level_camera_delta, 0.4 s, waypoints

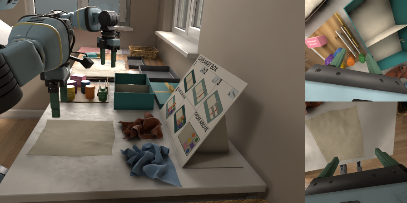R -249 294 701, 0 100 0, 14 0 -99, 110. L -196 284 1235, 0 100 0, 79 0 -62, 61. Base. Camera 444, 3 35 94, 100 -7 0

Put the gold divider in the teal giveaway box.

R500500500 L493520540500467500484 B500500500
